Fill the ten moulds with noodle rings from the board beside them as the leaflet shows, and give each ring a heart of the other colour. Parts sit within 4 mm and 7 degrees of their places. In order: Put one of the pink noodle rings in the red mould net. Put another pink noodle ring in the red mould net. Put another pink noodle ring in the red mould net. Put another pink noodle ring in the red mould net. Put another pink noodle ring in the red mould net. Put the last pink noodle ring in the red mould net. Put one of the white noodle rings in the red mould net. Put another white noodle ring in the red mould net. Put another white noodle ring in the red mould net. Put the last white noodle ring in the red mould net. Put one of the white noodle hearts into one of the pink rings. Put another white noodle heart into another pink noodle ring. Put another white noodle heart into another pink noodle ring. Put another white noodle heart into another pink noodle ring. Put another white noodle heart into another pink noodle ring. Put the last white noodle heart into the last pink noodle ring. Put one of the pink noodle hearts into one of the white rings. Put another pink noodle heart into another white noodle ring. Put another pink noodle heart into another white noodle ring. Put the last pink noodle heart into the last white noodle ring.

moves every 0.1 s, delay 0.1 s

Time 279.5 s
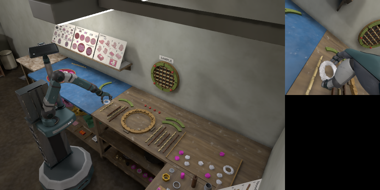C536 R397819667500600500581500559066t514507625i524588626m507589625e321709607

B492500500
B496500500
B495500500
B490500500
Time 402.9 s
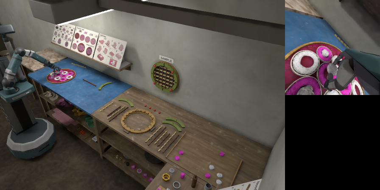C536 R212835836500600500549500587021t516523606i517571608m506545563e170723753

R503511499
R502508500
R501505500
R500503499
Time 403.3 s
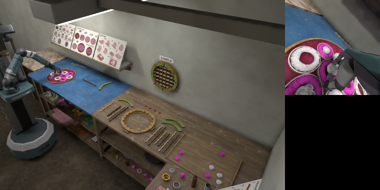C536 R214840836500600500550500587021t516523606i517571608m506545563e171725754

R500501499
hold
hold
R500499500t500502499i500497499
R500498500t500499500i500499500
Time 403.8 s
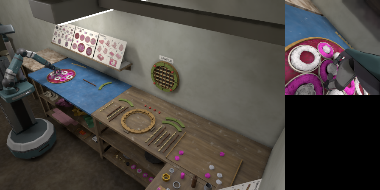C536 R214840835500600500550500587021t516523606i517571608m506545563e171725755

R500496500t500498500i500502500
R500494500t498495501i500504500
R500492500t498494501i499507500m500499503
R500488499t499494501m500499506
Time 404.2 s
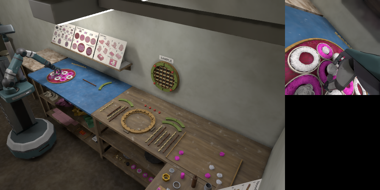C536 R214838835500600500550500587027t514518607i517575608m506545563e171724754

R502479497500501500500t501497500
R505471493t502500500i500501500m500500506
R511468483500504500500m500500506
R519470472500506500500m500499505
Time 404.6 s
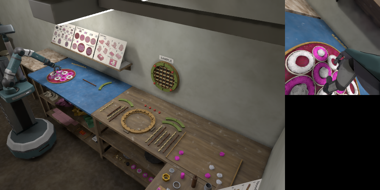C536 R216827832500600500552499585031t516516607i516578608m506544571e169718747

R524477463500508500500
R528485458499509500500
R530491456499510500500m500500501
R531495455499510500500
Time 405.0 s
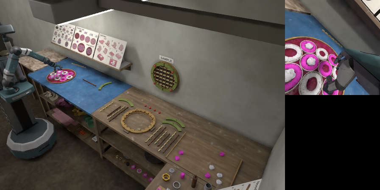C536 R229819813500600500564500577030t516516607i516578608m506543574e169712736

R531498455500510500500
R532500454500511500500
R532500454499511500500
R531500454499511500500
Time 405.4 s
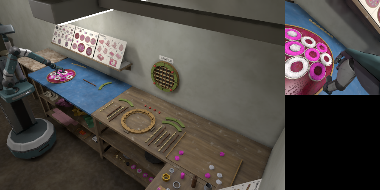C536 R242819794500600500576500565030t516516607i516578608m506543574e171710729

R530500456499510500500
R528500458500510500500
R524500464500509500500
R519500471500506500500
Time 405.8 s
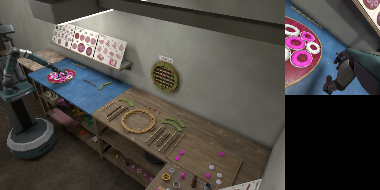C536 R252819780500600500584500555030t516516607i516578608m506543574e174709724

R514500480499504499500
R509500486500503499500
R505500493
R502499497
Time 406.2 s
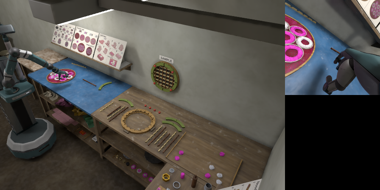C536 R256819774500600500586499551030t516516607i516578608m506543574e175709722

hold
hold
hold
B502500500
B505500500
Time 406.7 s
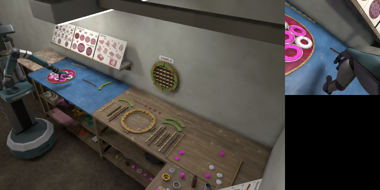C536 R257819774500600500586499551030t516516607i516578608m506543574e176709722

B509500500
B513500500
B518500500
B522500500
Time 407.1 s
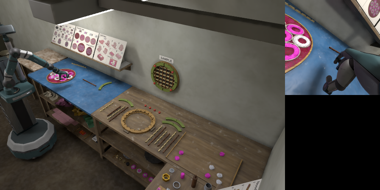C536 R260819771501600500586499551030t516516607i516578608m506543574e180709718

B525500500
B528500500
R500500500 B532500500
B536500500
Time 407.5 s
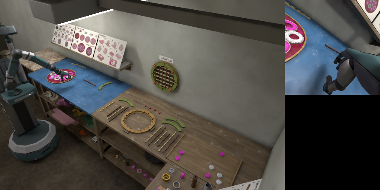C536 R269819764501600500586499551030t516516607i516578608m506543574e189709711

B540500500
B543500500
B546500500
B549500500
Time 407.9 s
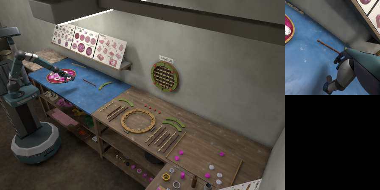C536 R283819753501600500586499551030t516516607i516578608m506543574e204709699

B552500500
B555500500
B558500500
B561500500
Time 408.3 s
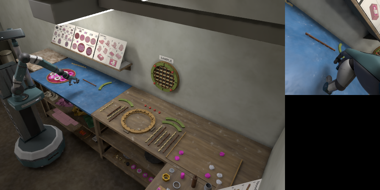C536 R301819739501600500586499551030t516516607i516578608m506543574e223709685

B563500500
B565500500
B567500500
B569500500
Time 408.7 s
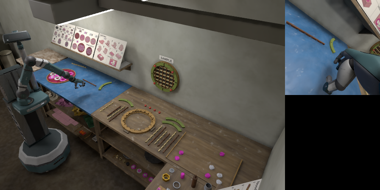C536 R326819720501600500586499551030t516516607i516578608m506543574e245709667

B570500500
B572500500
B573500500
B574500500
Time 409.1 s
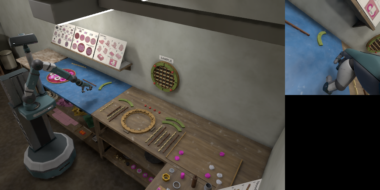C536 R347819703501600500586499551030t516516607i516578608m506543574e269709648

B575500500
B576500500
B576500500
B576500500
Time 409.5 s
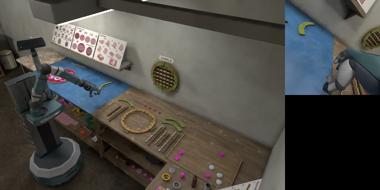C536 R373819682500600500586499551030t516516607i516578608m506543574e295709628

B576500500
B576500500
B576500500
B575500500
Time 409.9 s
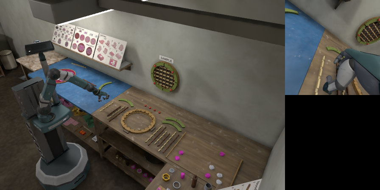C536 R399819662500600500586499551030t516516607i516578608m506543574e321709607

B574500500
B573500500
B572500500
B570500500
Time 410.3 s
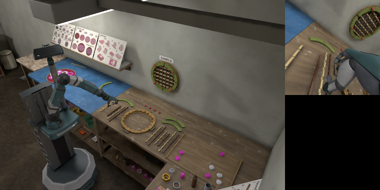C536 R427819640500600500586499551030t516516607i516578608m506543574e346709587

B569500500
B568500500
B565500500
B563500500
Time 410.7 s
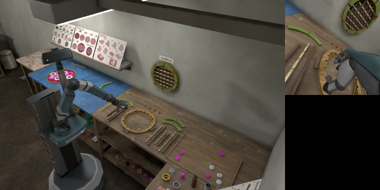C536 R448819623500600500586499551030t516516607i516578608m506543574e369709569

B561500500
B558500500
B555500500
B553500500
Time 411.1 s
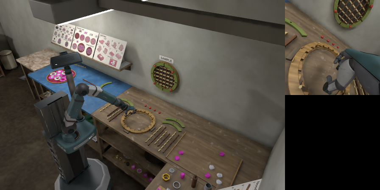C536 R468819607500600500586499551030t516516607i516578608m506543574e389709553

B550500500
B547500500
B543500500
B540500500
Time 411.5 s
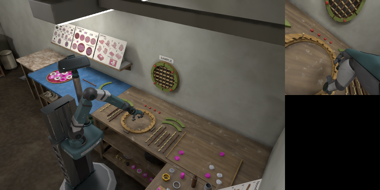C536 R485819594500600500586499551030t516516607i516578608m506543574e406709541

B537500500
B533500500
B529500500
B526500500
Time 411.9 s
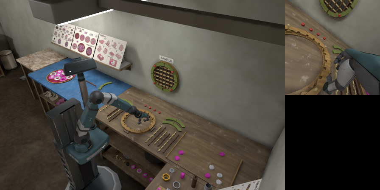C536 R497819585500600500586499551030t516516607i516578608m506543574e417709531

B522500500
B518500500
B514500500
B511500500
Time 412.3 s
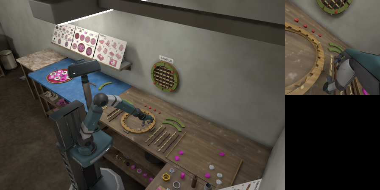C536 R504819579500600500586499551030t516516607i516578608m506543574e424709526

B507500500
hold
hold
hold
